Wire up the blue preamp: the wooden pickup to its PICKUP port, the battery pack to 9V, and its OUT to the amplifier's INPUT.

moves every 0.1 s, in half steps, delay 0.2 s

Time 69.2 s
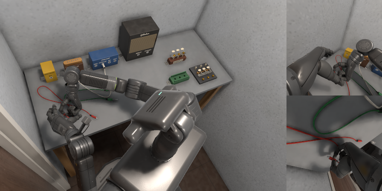C557 R436753368451547427563577507000t518536607i520555609m507545562r490543556l478542551e521720395 L446722359499561580596523484096t515512623i521394624m504394625r487393622l472396602e485750258

R506498487496498499500
R507498489496496499500
R507498489496496501500e503498504
R507500489496496501500e505498505
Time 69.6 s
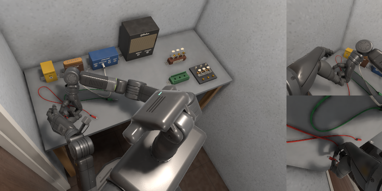C557 R437752365452545425564577505000t518536607i520555609m507545562r490543556l478542551e521721395 L446722359499561580596523484096t515512623i521394624m504394625r487393622l472396602e485750258

R507498489496498499500e503498504
R507498489496498499500e502500500
R507498489496498499500e502500502
R507500489496496501500e502500502
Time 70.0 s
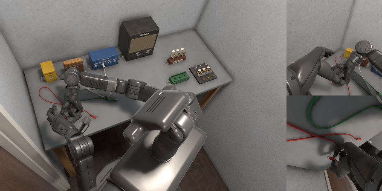C557 R439753363454543422564576505000t518536607i520555609m507545562r490543556l478542551e521720395 L446722359499561580596523484096t515512623i521394624m504394625r487393622l472396602e485750257

R505500489496496501500e500500502
R505498489494498499500e500500502
R507498489494498499500
R507498489496496499500
